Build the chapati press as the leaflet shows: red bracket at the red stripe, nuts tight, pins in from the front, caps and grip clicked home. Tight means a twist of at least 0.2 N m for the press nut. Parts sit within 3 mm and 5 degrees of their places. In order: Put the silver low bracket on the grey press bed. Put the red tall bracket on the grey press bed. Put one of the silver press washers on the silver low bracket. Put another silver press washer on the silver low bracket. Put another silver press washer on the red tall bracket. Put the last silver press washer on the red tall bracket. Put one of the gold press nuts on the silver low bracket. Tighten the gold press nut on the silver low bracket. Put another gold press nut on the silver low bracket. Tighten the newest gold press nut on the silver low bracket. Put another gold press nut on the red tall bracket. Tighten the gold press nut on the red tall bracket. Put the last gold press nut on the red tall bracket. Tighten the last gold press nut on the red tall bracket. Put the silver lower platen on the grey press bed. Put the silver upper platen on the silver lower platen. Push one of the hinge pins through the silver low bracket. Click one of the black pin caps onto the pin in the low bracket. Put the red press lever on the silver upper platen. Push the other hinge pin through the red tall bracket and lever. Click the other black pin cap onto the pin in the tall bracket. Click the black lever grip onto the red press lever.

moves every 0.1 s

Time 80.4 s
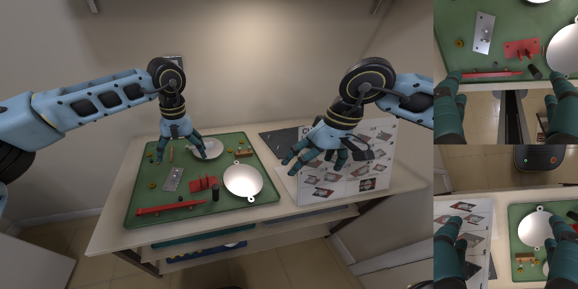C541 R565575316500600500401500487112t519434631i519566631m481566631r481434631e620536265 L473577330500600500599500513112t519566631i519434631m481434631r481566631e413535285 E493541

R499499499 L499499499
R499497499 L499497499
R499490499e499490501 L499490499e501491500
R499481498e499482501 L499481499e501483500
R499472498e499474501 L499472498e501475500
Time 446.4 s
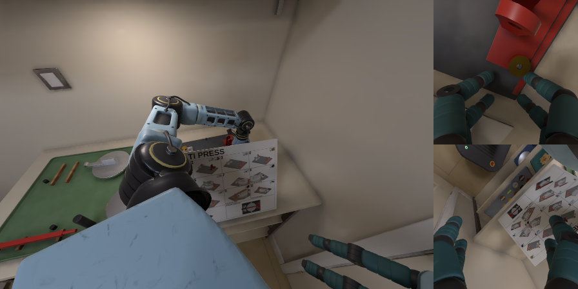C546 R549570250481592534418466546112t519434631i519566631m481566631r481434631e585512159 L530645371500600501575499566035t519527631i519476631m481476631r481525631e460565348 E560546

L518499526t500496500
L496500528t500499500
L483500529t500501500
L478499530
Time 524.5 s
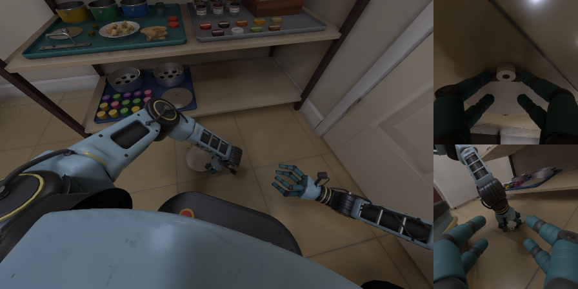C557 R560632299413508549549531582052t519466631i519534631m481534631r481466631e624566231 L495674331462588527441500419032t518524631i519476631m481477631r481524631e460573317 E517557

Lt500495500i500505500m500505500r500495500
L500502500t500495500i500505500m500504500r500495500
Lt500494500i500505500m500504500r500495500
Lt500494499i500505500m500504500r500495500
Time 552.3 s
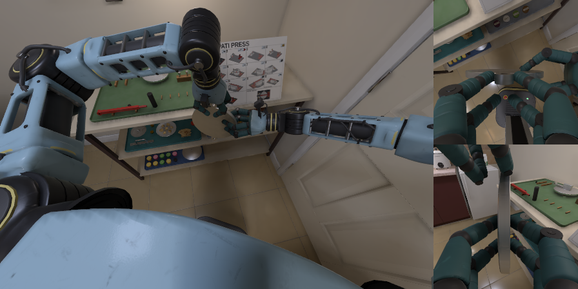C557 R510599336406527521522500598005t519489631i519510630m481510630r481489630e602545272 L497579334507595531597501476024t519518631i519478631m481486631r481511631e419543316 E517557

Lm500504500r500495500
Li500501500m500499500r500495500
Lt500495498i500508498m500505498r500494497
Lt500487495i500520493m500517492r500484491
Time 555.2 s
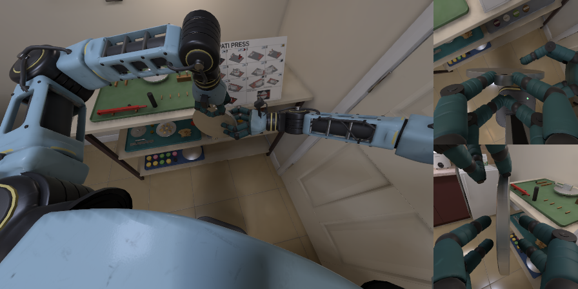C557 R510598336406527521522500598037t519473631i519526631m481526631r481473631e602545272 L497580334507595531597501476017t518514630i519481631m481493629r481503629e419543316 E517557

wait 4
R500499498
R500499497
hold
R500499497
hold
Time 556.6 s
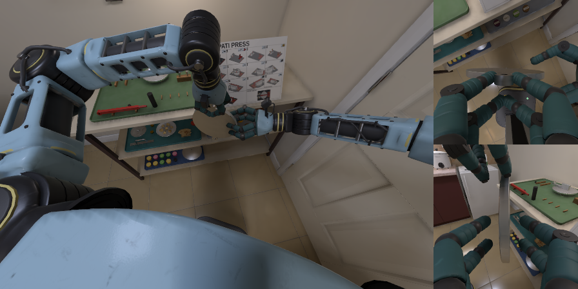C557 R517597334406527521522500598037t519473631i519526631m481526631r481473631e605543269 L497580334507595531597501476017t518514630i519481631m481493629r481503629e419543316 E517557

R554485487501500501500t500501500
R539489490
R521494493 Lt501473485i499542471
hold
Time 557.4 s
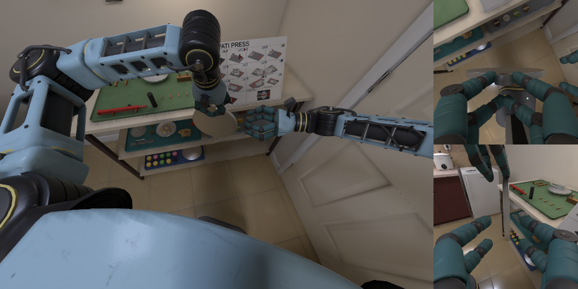C557 R529593332406526521522500598036t519474631i519526631m481526631r481473631e611540261 L497580334507595531597501476017t519514630i519481631m481493629r481503629e419543316 E517557

R487508463504500513500 L460492492501485500500
R484511448506500519500 L443490490501478500500
R484511443507500522500 L438489488501477500500
R488512443507500522500 L437489489500476501500
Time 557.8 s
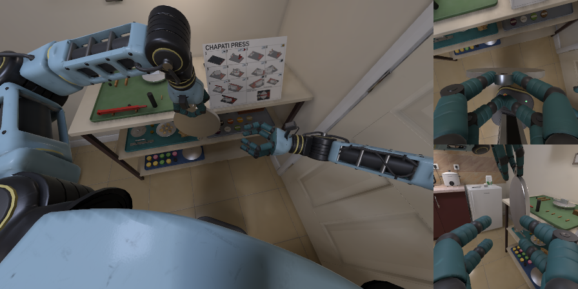C557 R524596316403505522522498597036t519474631i519526631m481526631r481473631e617551254 L480578332500595533600500499017t519514630i519481631m481493629r481503629e407543310 E517557

R492513443507500523500 L438487490500476501500
R495513443507500523500 L439487493500476501500
R497513442507500523500 L440488494500476501500
R499514440507500522500 L440489495500476501500
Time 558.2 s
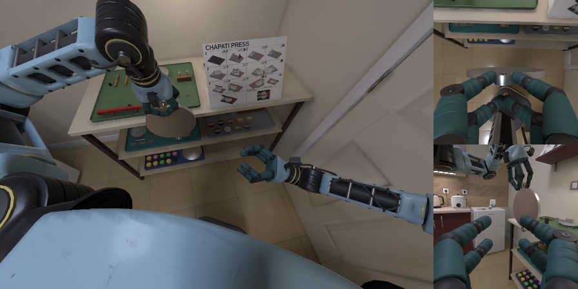C557 R522600297405478522524496597036t519474631i519526631m481526631r481473631e620565244 L459575330491595531597500526017t519514630i519481631m481493629r481503629e394544298 E517557

R502514440508499522500 L439489495500476501500
R504515439508499522500 L439489493500476501500
R506515443507499522500e490529491 L438489491500475501500
R505511458505499516500 L438489487500475501500
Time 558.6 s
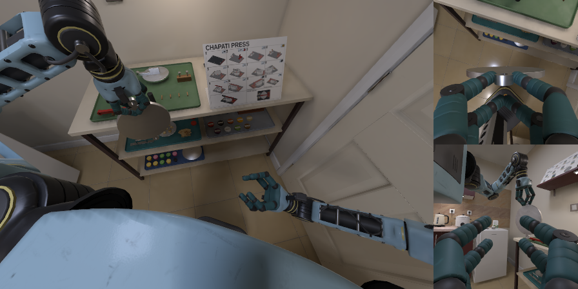C557 R524605278414454520525495597036t519474631i519526631m481526631r481473631e619576238 L439572328483595527586500551017t519514630i519481631m481493629r481503629e384545284 E517557

R503506477 L437489485500476501500
R501502491501499503500 L437489482500476501500e483508451
L437489480500476501500e489507450
L440489475500476501500e492504448
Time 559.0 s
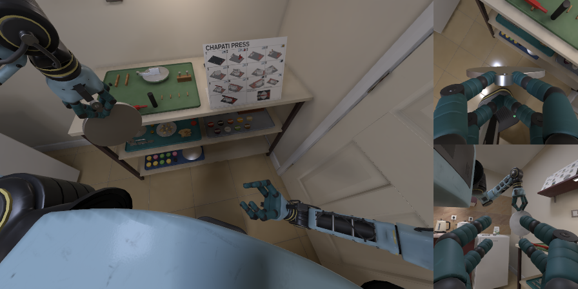C557 R524606275416449519525495597036t519474631i519526631m481526631r481473631e617579238 L418569323477595521569500573017t519514630i519481631m481493629r481503629e378547267 E517557

L444489471500476501500e495497446
L448489466500476502500e499490444
L450489463500476502500e504484441
L451489461499476501500e510476438
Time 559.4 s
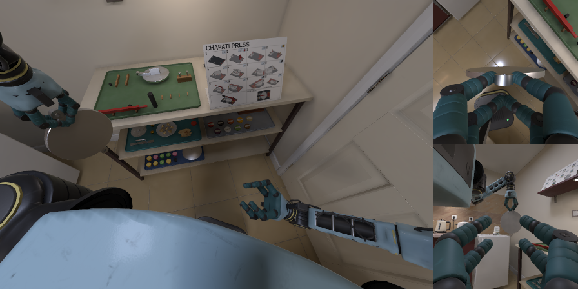C557 R524606275416450518524494597036t519474631i519526631m481526631r481473631e617579238 L400567312472595514547501588017t519514630i519481631m481493629r481503629e378545248 E517557

L455489463500477501500e515472440
L468490473500483501500e513477458
hold
L496495494
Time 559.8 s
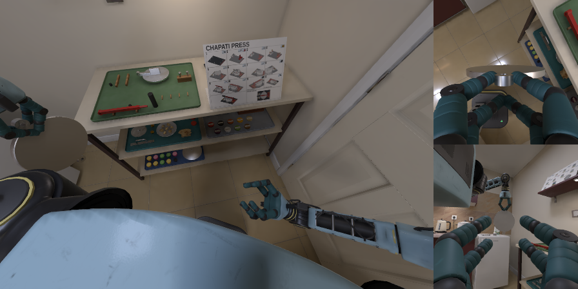C557 R524606275416450518524494597036t519474631i519526631m481526631r481473631e617579239 L389565304470595508530501595017t519514630i519481631m481493629r481503629e382538232 E517557

hold
hold
L502497498500500502500
hold
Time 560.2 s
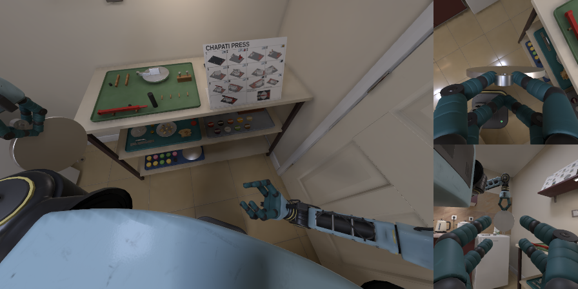C557 R524606275416450518524494597036t519474631i519526631m481526631r481473631e617579239 L389565304470595508530502595017t519514630i519481631m481493629r481503629e382538232 E517557

Lt499474486
hold
hold
hold
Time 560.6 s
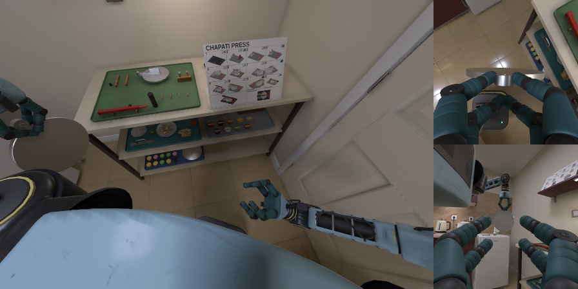C557 R524606275416450518524495597036t519474631i519526631m481526631r481473631e617579239 L389565304469595508530502595017t518514630i519481631m481493629r481503629e382537232 E517557

R502500499
L502497499
R502501499
hold
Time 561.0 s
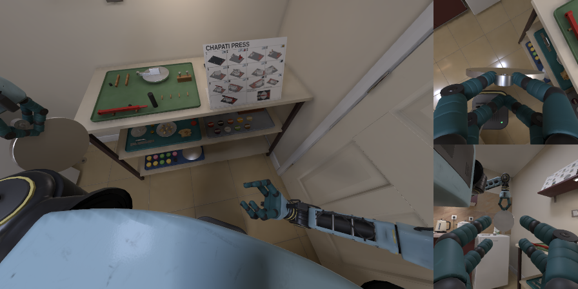C557 R525606275416450518524494597036t519474631i519526631m481526631r481473631e617579239 L389565304469595508530502595017t518514630i519481631m481493629r481503629e382537232 E517557

hold
hold
B501500499
Lt501474486i499543470 B505504493
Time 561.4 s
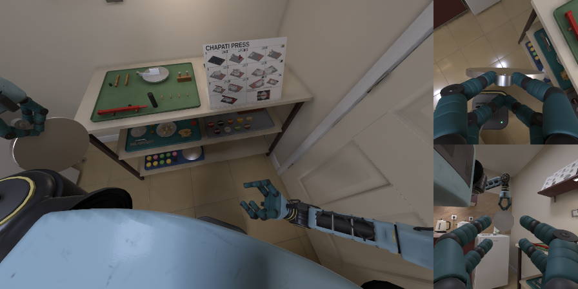C557 R525606275416450518524494597036t519474631i519526631m481526631r481473631e617579239 L389565304469595508530502595017t518514630i519481631m481493629r481503629e382537232 E517557

B513511480
B523519465
L500499504 B533526451
B541531440
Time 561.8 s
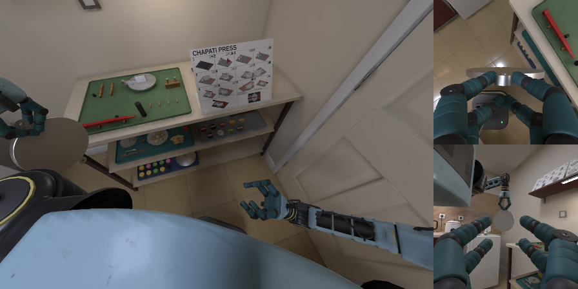C557 R525606276416449518524494597036t519474631i519526631m481526631r481473631e618579240 L389565305469595508530502595017t519514630i519481631m481493629r481503629e382537228 E517557

R500500503 B548535431
B552537425
B553538422
B552538423
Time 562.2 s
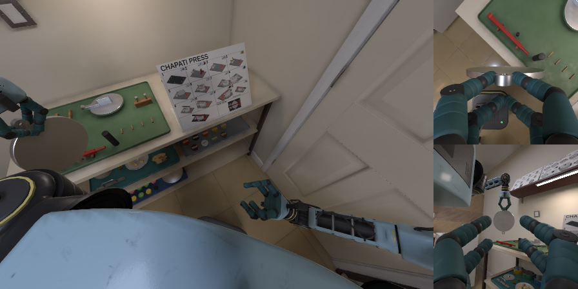C557 R525606275416450518524495597036t519474631i519526631m481526631r481473631e619579239 L390565304469595508530502595017t519514630i519481631m481493629r481503629e383537226 E517557

B549536428
B544533436
B537528446
B528522458
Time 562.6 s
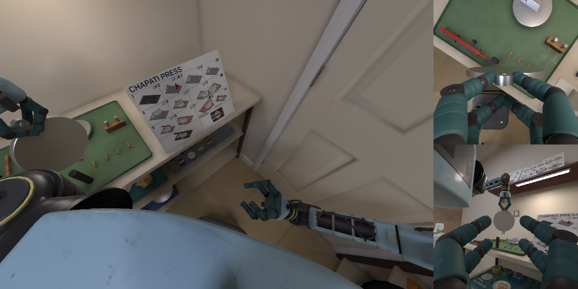C558 R525606275416450518524495597036t519474631i519526631m481526631r481473631e619579237 L390565304469595507530502595017t519514630i519481631m481493629r481503629e383537227 E517557

B519514472
B509507486
B505506490
B509511480
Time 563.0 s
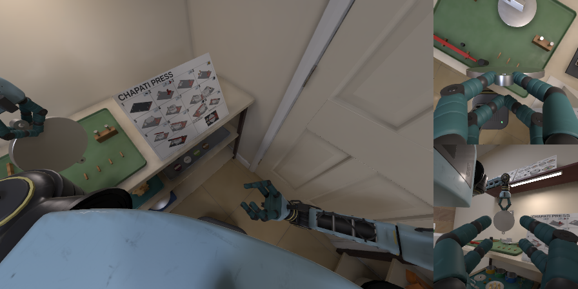C557 R525606275416449518524494597036t519474631i519526631m481526631r481473631e617579239 L390565304469595508530502595017t519514630i519481631m481493629r481503629e382538231 E517557

B518520463
B527528448
B533534437
B537537430
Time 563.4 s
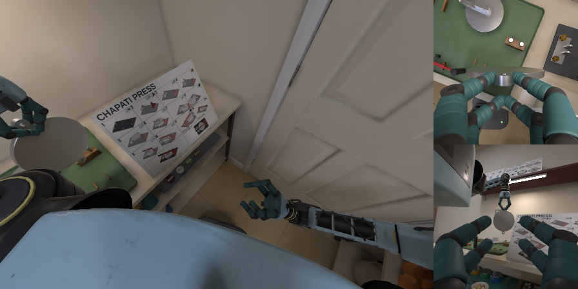C557 R525606275416450518524494597036t519474631i519526631m481526631r481473631e619579239 L390565305469595508530502595017t519514630i519481631m481493629r481503629e383537227 E517557

B539538426
B539538426
B536536431
B531531440
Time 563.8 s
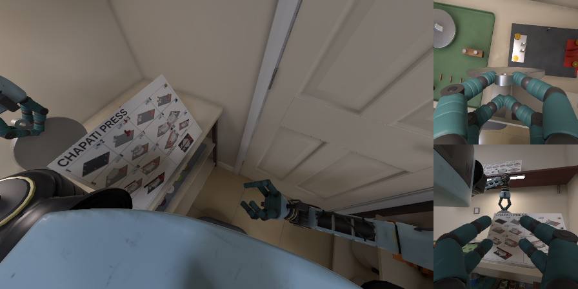C557 R525606275416450518524495597036t519474631i519526631m481526631r481473631e619579239 L390565304469595508530502595017t519514630i519481631m481493629r481503629e383537227 E517557

B524525453
B516517467
B508509484
hold
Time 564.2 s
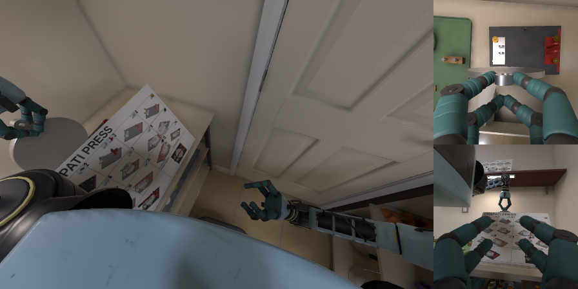C558 R525606274416450518524495597036t519474631i519526631m481526631r481473631e618579237 L390565304469595508530502595017t519514630i519481631m481493629r481503629e382537230 E517557

hold
hold
hold
hold
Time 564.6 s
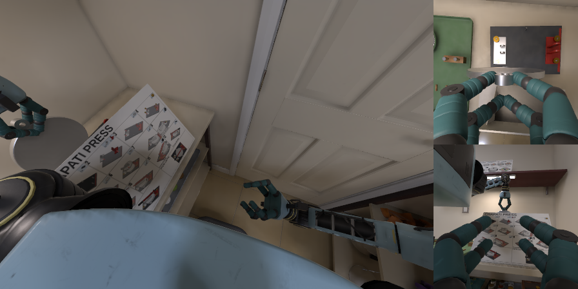C557 R525606275416450518524494597036t519474631i519526631m481526631r481473631e617579239 L389565304469595508530502595017t519514630i519481631m481493629r481503629e382537232 E517557

hold
hold
hold
L511502511500500499500e498489513
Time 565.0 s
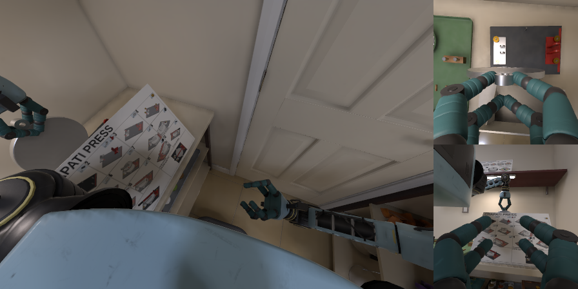C557 R525606275416450518524494597036t519474631i519526631m481526631r481473631e617579239 L390565304469595508530502595017t519514630i519481631m481493629r481503629e382537232 E517557

L519509526499499498500e496479525
L527514537499499497500e497472538
L528517539499499496500e498475541
L525519533e498486538
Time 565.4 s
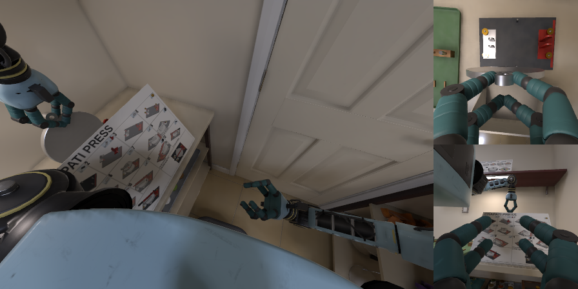C557 R525606275416450518524495597036t519474631i519526631m481526631r481473631e617579238 L397571316473596505529503596017t519514630i519481631m481493629r481503629e381530242 E517557

L519521525500499497500e498496532
L513523517
L508525511
L505525507
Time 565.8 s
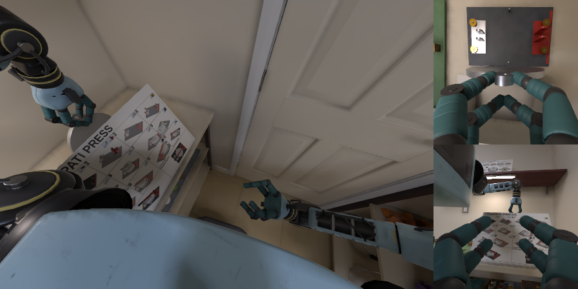C557 R525606275416450518524495597036t519474631i519526631m481526631r481473631e617579238 L401579322475597505528503596017t519514630i519481631m481493629r481503629e380529251 E517557

L503524504
L502520502
L501516500
L501508498
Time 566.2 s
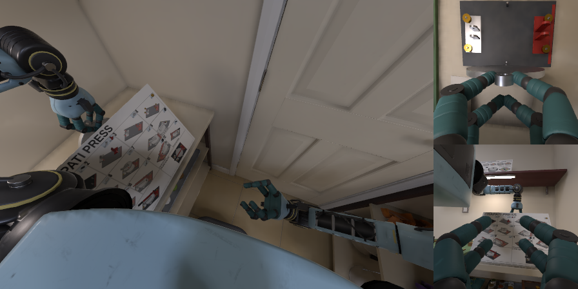C557 R525606275416450518524495597036t519474631i519526631m481526631r481473631e617579238 L402587324475597505528502596017t519514630i519481631m481493629r481503629e380529253 E517557

hold
hold
L501497498
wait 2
L500500499
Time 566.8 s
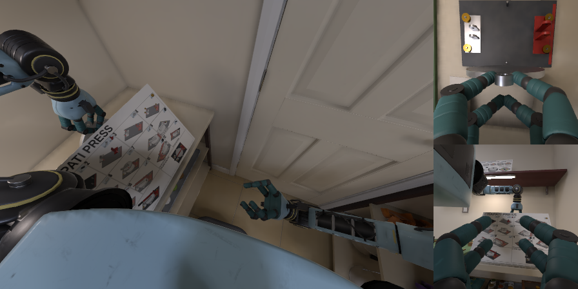C557 R525606275416450518524495597036t519474631i519526631m481526631r481473631e617579238 L401588324475597505528502596017t519514630i519481631m481493629r481503629e380529253 E517557

L497502500501501501500t500474487i500543469
L492504502501501504500
L486503504502501508500
L482502505504500511500
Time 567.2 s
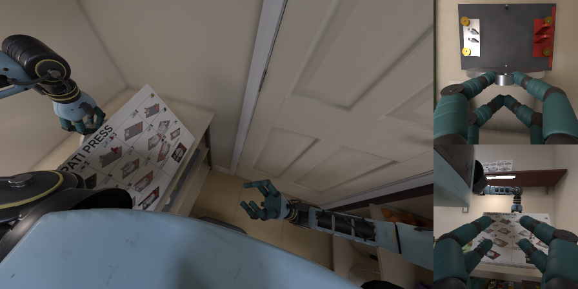C557 R525606275416450518524494597036t519474631i519526631m481526631r481473631e617579238 L399590325472596506529502596017t519515630i519482631m481493629r481503629e380529253 E517557

L478502505505500514500
L476503506505501516500
L475504506505501517500
L482502504504501513500
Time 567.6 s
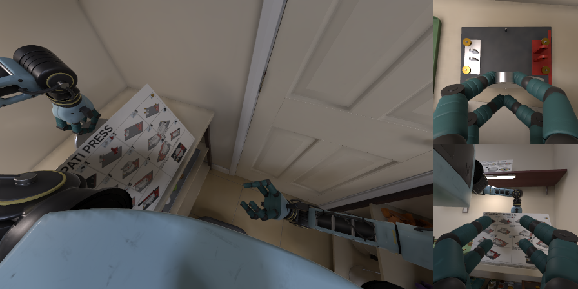C557 R525606275416450518524494597036t519474631i519526631m481526631r481473631e617579238 L390592327458590511529502596017t519515630i519482630m481493629r481503629e380527254 E517557

L491500501
hold
hold
hold
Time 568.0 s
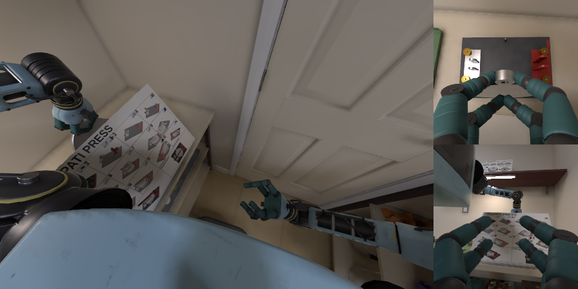C557 R525606275416450518524494597036t519474631i519526631m481526631r481473631e617579238 L388593328452587513529502596017t519515630i519482630m481493629r481503629e381527254 E517557

Lt500474488m500500499r500499498
Lm500486503r500512503
Lm500482505r500518506
Li500541470m500482504r500518505
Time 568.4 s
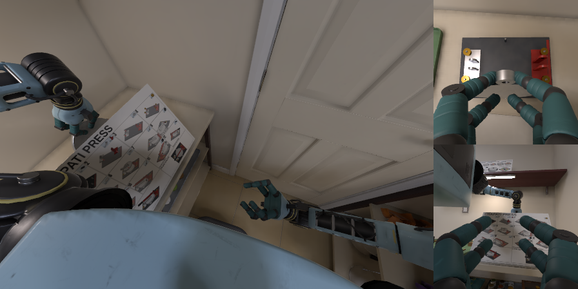C557 R525606275416450518524495597036t519474631i519526631m481526631r481473631e617579238 L388593328452587513529502596017t519516631i519483630m481481632r481514632e381527254 E517557

Lm500482503r500518504
Lm500481501r500519502
Lm500481500r500519501
Lm500481499r500519500
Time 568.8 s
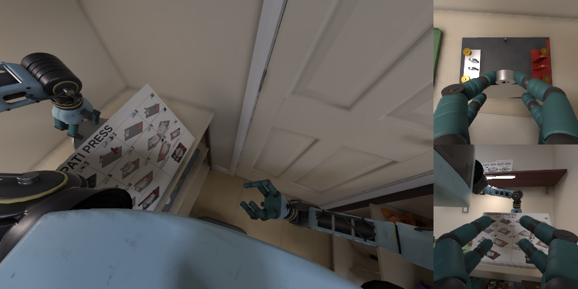C557 R525606275416450518524495597036t519474631i519526631m481526631r481473631e617579238 L388593328452587513529502596017t519516631i519483630m481461634r481535635e381527254 E517557

Lm500481498r500519499
Lm500481497r500519498
hold
hold
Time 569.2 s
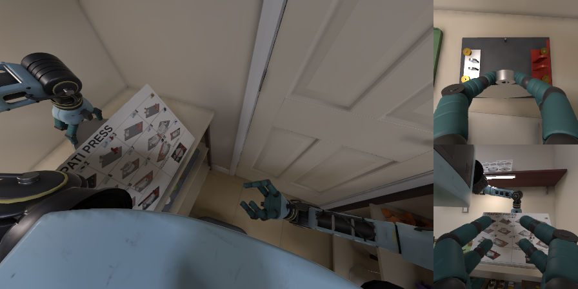C557 R525606275416450518524495597036t519474631i519526631m481526631r481473631e617579238 L388593328452587513529502596017t519516631i519483630m481441632r481554634e381527254 E517557

hold
L489502500502501506500
L478506502504503510500
L470511504505503512500
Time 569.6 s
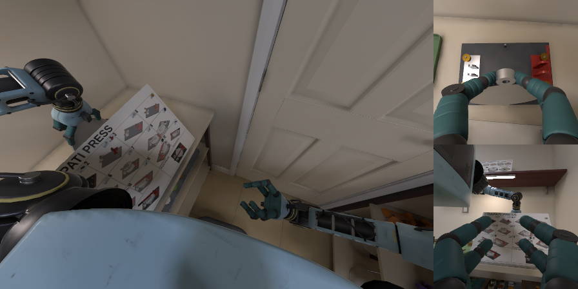C557 R525606275416450518524495597036t519474631i519526631m481526631r481473631e617579238 L383594329447584516531501595016t519516631i519484630m481439631r481556633e381526254 E517557

L468513506505502511500e500500501
L469515507504501508500
L470516508
L470518508502500502500m500489497r500518493
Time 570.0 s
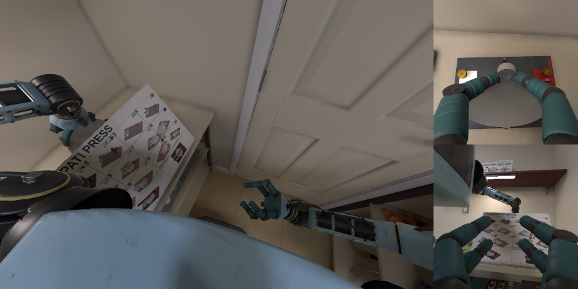C557 R525606275416450518524494597036t519474631i519526631m481526631r481473631e617579238 L373600332442579519532500595015t519516632i519485629m481439631r481557633e381526255 E517557

L471518507501500500500m500488496r500518493
L478512504m500487494r500518492
Li500538472m500488494r500517491
Lm500493497r500508497
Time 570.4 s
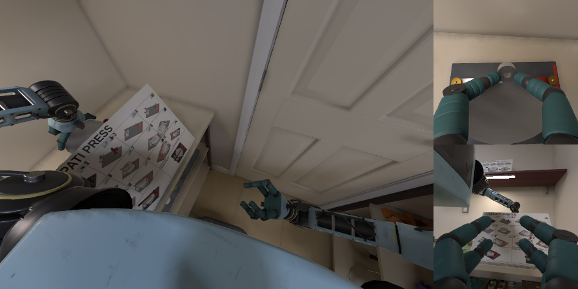C557 R525606275416450518524495597036t519474631i519526631m481526631r481473631e617579238 L367605334443580520532499595014t518517632i519486629m481423625r481579624e381527256 E517557

Lm500498500r500502500
L500496499
hold
L496501499500500497500
